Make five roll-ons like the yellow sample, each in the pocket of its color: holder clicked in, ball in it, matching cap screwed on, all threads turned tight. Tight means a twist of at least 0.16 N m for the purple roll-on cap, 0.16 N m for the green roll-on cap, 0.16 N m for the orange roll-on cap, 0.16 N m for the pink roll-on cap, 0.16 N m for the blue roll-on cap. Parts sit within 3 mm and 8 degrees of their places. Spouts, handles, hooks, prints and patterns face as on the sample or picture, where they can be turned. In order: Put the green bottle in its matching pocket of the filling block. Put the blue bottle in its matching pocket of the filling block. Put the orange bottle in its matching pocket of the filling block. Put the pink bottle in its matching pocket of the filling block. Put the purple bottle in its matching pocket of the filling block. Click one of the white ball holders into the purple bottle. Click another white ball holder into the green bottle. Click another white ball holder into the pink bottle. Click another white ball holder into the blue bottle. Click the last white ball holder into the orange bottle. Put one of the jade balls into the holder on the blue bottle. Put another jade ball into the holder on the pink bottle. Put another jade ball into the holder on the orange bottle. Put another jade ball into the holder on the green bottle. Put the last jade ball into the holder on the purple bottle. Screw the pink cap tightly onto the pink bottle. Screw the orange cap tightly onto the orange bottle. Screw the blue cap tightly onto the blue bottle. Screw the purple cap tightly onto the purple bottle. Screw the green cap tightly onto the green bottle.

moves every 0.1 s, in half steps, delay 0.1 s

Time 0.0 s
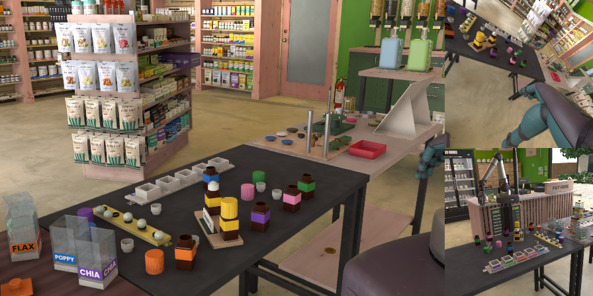C518 R614586455500600500462500593096t515488623i521606624m504606625r487607622l472604602e594467387

hold
R501494498
R501480498e500482500
R500462500e500464500
R500444500e498448496
R500434500e496442492
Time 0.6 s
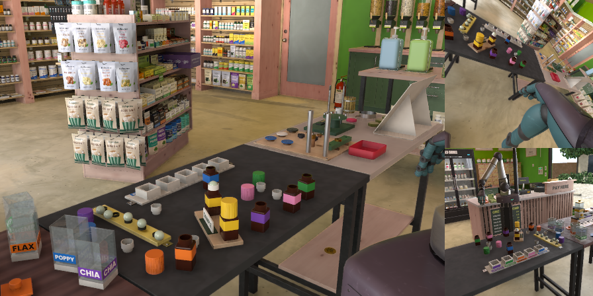C518 R615584455500600500462500593096t515488623i521606624m504606625r487607622l472604602e594465386

R500436497e498442493
R500440497e500442497
R501452498e504444508
R500468500e505458512
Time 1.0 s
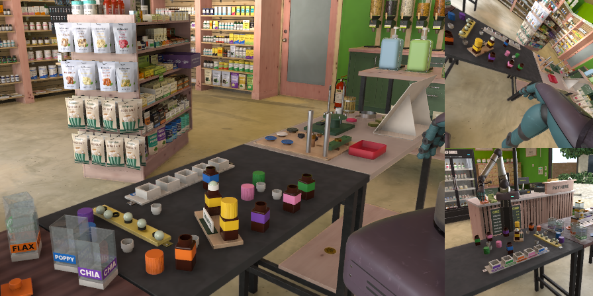C518 R614573455500600500462500593096t515488623i521606624m504606625r487607622l472604602e593455385

hold
hold
hold
hold
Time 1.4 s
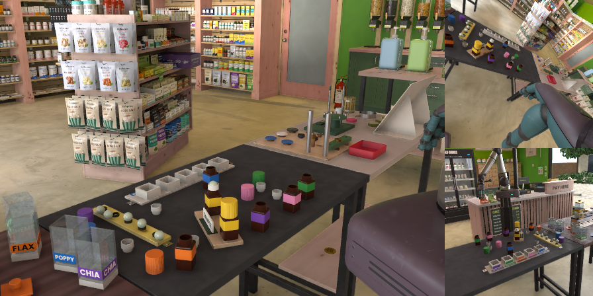C518 R614570455500600500462500593096t515488623i521606624m504606625r487607622l472604602e594450387

B501499501
B505496504
B512491509
B520486515
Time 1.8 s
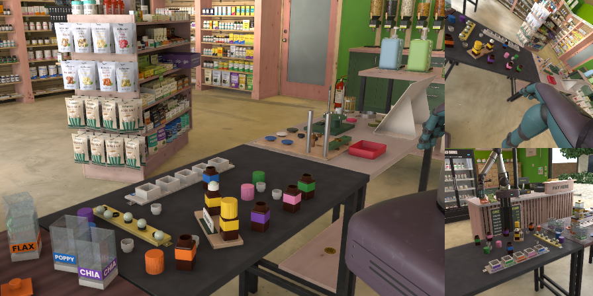C518 R614569456500600500462500592096t515488623i521606624m504606625r487607622l472604602e594450388

B527481520
R502502504 B534476525
B539472529
B544469532
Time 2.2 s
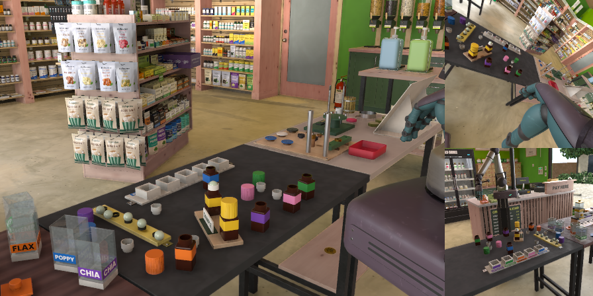C518 R611569470500600500457500590096t515488623i521606624m504606625r487607622l472604602e595450401

B548466535
B552464539
B554463541
B556462541
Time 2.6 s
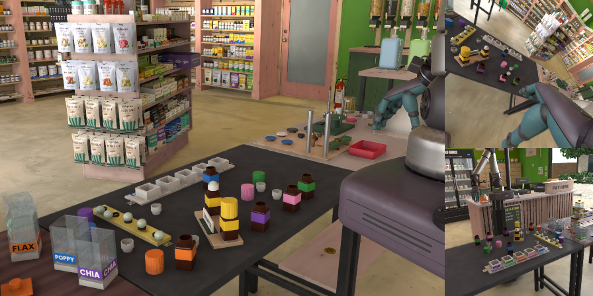C518 R604570497500600500447500585096t515488623i521606624m504606625r487607622l472604602e596450426

B557461541
B556461542
B554462541
B552464539
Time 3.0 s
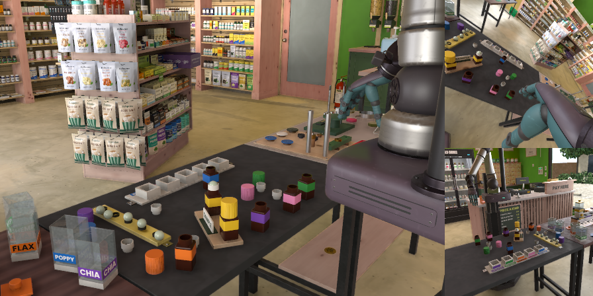C518 R590570530500600500435500576096t515488623i521606624m504606625r487607622l472604602e593450456

B549466536
B545469533
B539472529
B533476525
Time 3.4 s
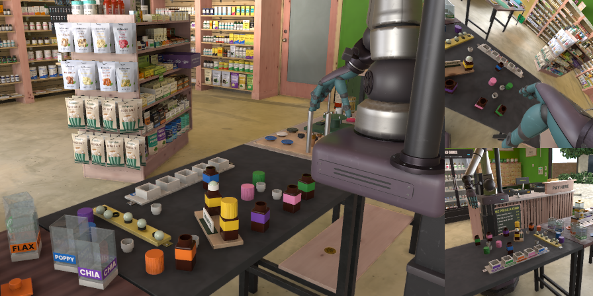C518 R577570554500600500428500569096t515488623i521606624m504606625r487607622l472604602e587450481

B527480521
B521485516
B514490510
B507495505
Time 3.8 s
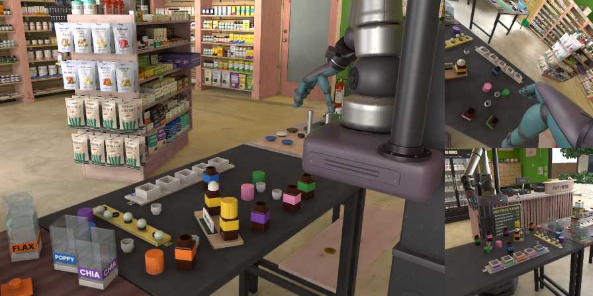C518 R568570566500600500424500565096t515488623i521606624m504606625r487607622l472604602e582450495

hold
hold
hold
hold
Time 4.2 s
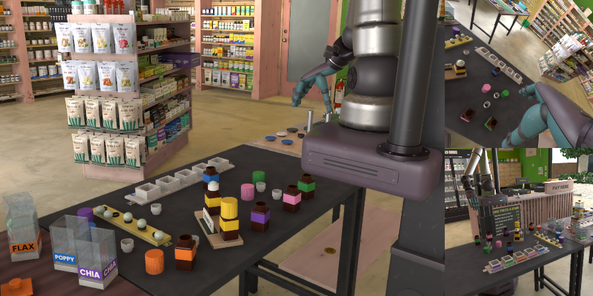C518 R568570567500600500423500564096t515488623i521606624m504606625r487607622l472604602e581450497

hold
hold
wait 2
Rr500497501
Ri501500500m501500500r500476499l501488505
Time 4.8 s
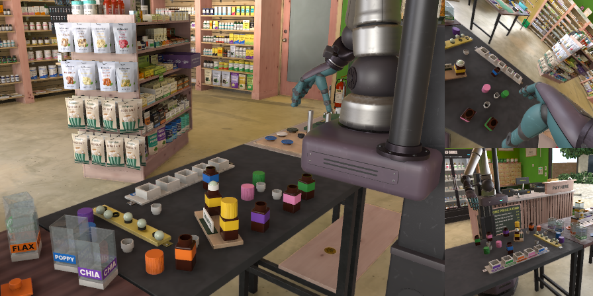C518 R567570567500600500423500564096t515488623i521606624m504606625r487607622l472604602e581450497

Ri502500500m502500500r501442481l505457504
Rr502440455l507437481
Ri502500500r502461450l505449456
Rl503477458
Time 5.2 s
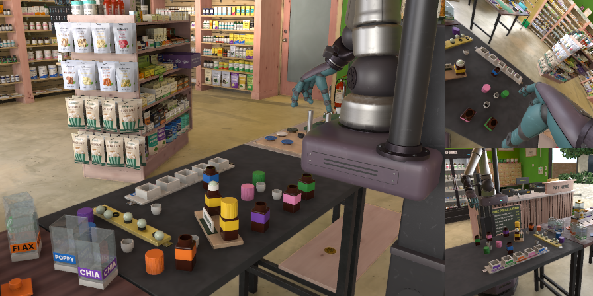C518 R567570567500600500423500564096t515488623i522605624m505606625r487563614l475576609e581450497

Rr501499488
Rl500501491
R502510501t500508501i500489501m500492500r501501495l500501495
R501544506500504500500t500512501i500485501m500488500
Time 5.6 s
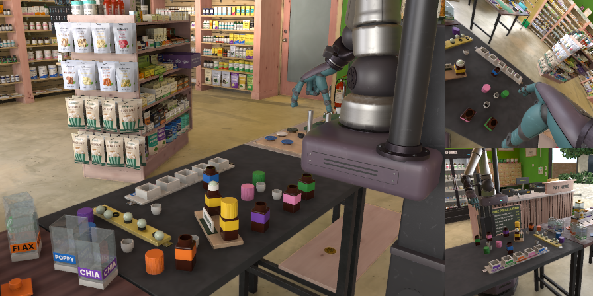C518 R567570567500600500423500564096t515488623i524605624m506606625r490540570l479538563e581450497

R500584510500508500500t500514501i500487500m500488500r500500497
R501618514500512500500t500512500i500489500m500488500
R503636515500514500500t500512500i500495500m500488500
R503644515500514500500t500506500i500494500m500494500
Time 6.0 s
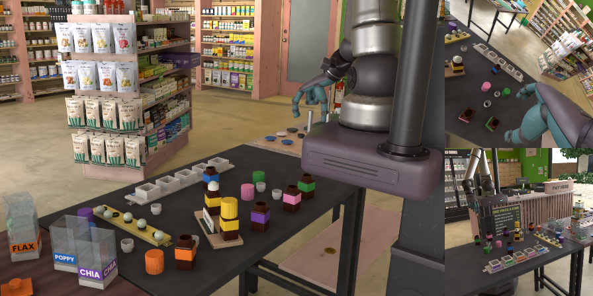C518 R567580569500600500426500567073t515502624i524589625m506593625r490540566l478539560e581453509

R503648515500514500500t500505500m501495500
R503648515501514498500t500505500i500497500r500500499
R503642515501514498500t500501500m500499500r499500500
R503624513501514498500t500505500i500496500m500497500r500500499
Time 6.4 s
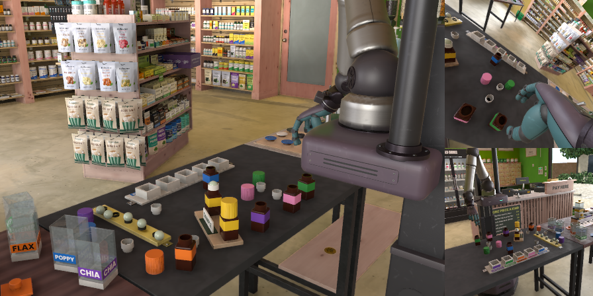C518 R567604571499600499431500572058t515511624i524583625m507584625r490540566l478539560e580467534

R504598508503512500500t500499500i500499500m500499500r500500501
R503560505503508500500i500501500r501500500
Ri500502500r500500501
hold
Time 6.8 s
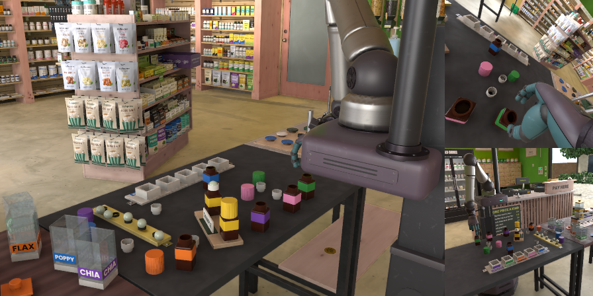C518 R567621573500600499436500577055t515512624i524581625m507583625r490540566l478539560e577483549

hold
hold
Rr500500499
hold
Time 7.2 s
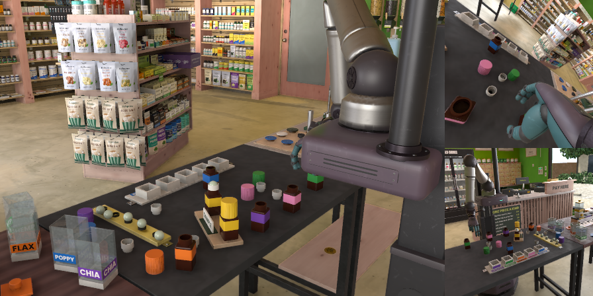C518 R568622574500600500436500577057t515511624i524583625m507583625r490540567l478539560e576484550

hold
R501498496
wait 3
R516488521500496500500
R534480546500494500500
R553482574500490500500
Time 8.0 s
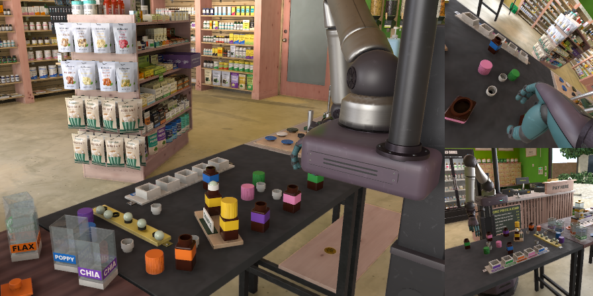C518 R568622574500600500436500577057t515511624i524583625m507583625r490540566l478539560e577484550

R564492586500490500500
R561506581500490500500
R551516565500490500500
R532516539
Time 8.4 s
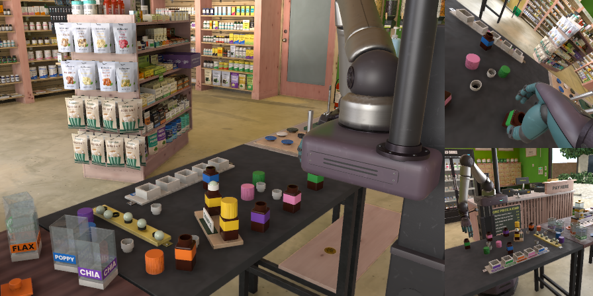C518 R576620587500600500432500573057t515511624i524583625m507583625r490540566l478539560e585484551

R518508520
hold
hold
hold
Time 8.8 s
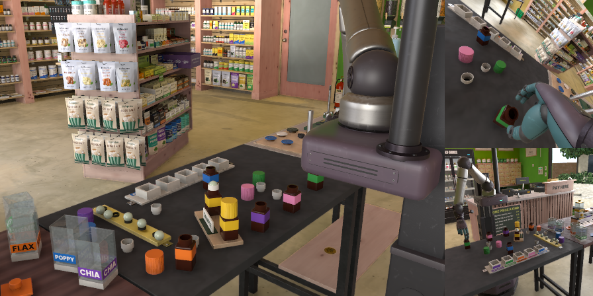C518 R580622592500600500430500571057t515511624i524583625m507583625r490540566l478539560e588487553

hold
R500534500500502500500t500505500i500495500m500495500
R500564500500504500500
R500568500t500505500i500495500m500495500
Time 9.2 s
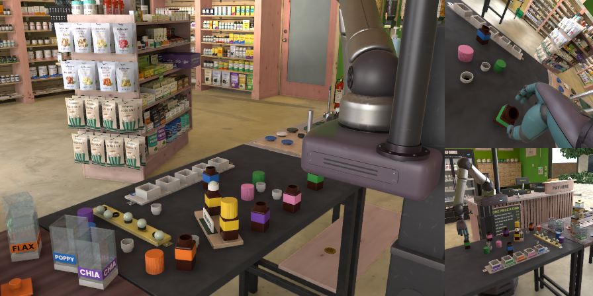C518 R580625592500600500430500571053t515513624i524580625m507581625r490540566l478539560e588488553

R502546501501504498500t500504500i500495500m500495500
R500524500t500504500i500495500m500495500
R500512497t500504500i500495500m500495500
Rt500504500i500495500m500495500
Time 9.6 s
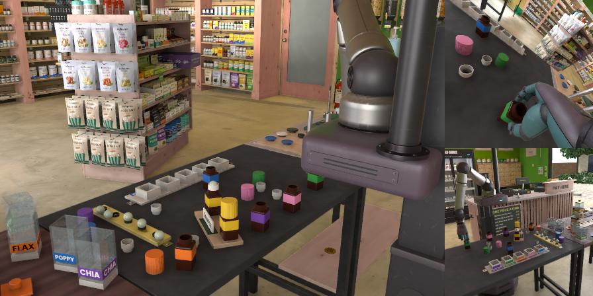C518 R581632592500600500431500573042t515517624i524575625m506575625r490540566l478539560e588496558

Rt500499500i500495500m500495500
Rt500504499i500498499m500498499
Rt501513498i499496499m500496498r500501498l501500498
Rt502523495i499493498m499493497r500500497
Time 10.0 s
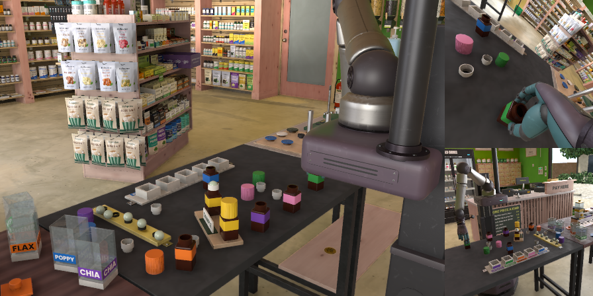C518 R580633592500600500431500573038t515518624i524571625m507571625r490540566l478539560e588496558

Rt502523495i499491498m499491497r500500497l501500497
R497496500i499489498m499489497r500500497
R481478505500498500500t501521495m500489497r500500497l501500497
R457460511r500500497
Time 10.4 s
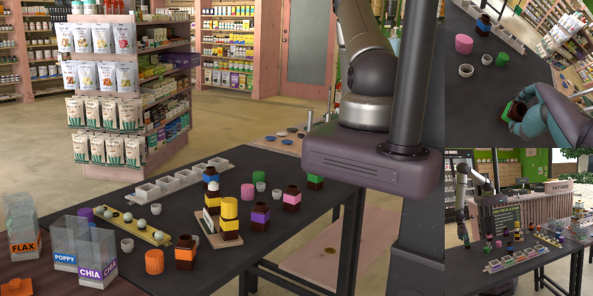C518 R580633592500600500431500573036t515521624i524571625m506571625r490540562l479539556e588496558

R425446522502496501500r500500497l500500498
R396444529r500500497l500500498
R378446535500496500500
R372448537500496500500r500501498l500501498
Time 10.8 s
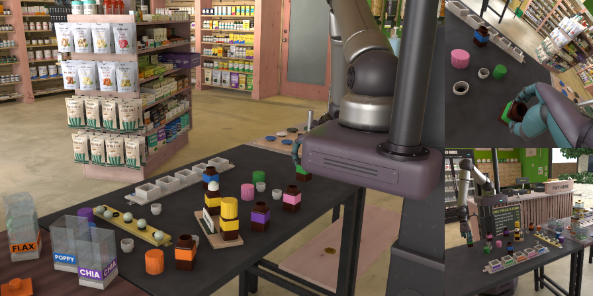C518 R568625596500600500430500572036t515520624i524571625m506571625r491540559l479539553e583491555

R369452537500494500500
R369456537
R367468539502496501500r499501499l500501499
R363480541502496501500
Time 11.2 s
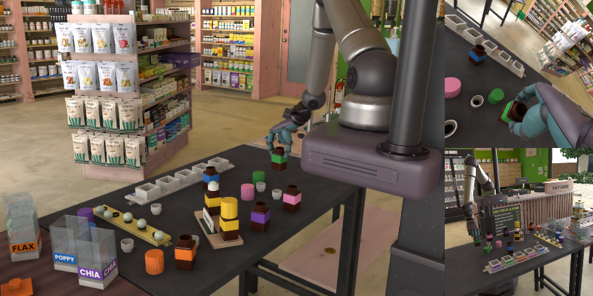C518 R550619602500600500428500570036t515520624i524571625m506571625r491541557l479540552e574486552

R363492541
R362496542500496500500r500502499l500501499
R362500542500496500500
R362502542502496501500
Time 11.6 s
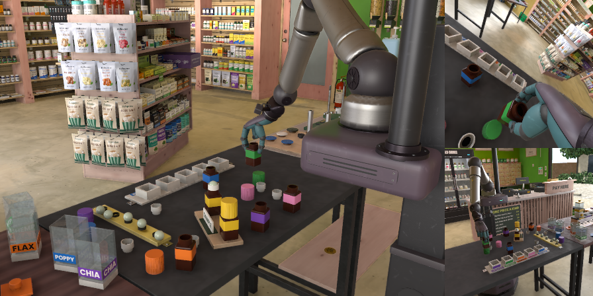C518 R525617609500600499427500568036t515520624i524571625m506571625r490542556l478542551e566489552

R362504542502496501500
R362506542502496501500
R363508541
R366510538500496500500
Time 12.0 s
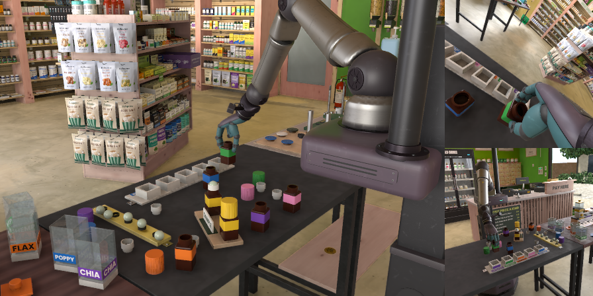C518 R503619617500600500425500566036t515520624i524571625m506571625r490543556l478542551e551496551

R384516532
R406520524502496501500
R442516514
hold
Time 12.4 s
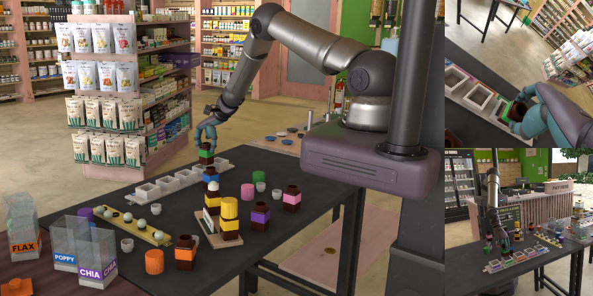C518 R484622622500600500424500564036t515520624i524571625m506571625r490543556l478542551e533509546

hold
hold
hold
hold
hold
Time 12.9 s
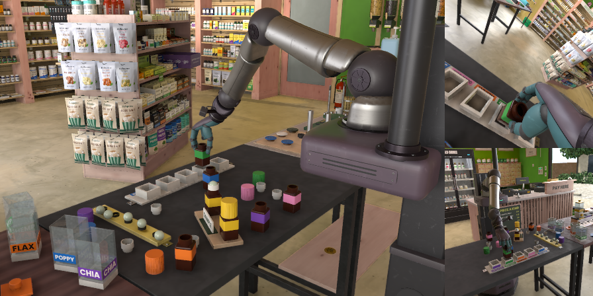C518 R482622622499600500423499564036t515520624i524571625m506571625r490543556l478542551e531512546

hold
R503498500
R504498501
hold
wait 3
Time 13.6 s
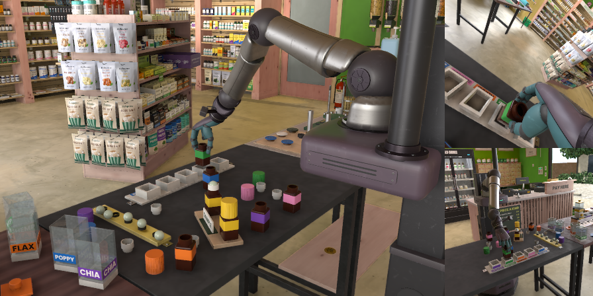C518 R482622623499600500423499564036t515520624i524571625m506571625r490543556l478542551e531512546

R501508498
R501520498
R501534498498502499500
R503542500
R501538498
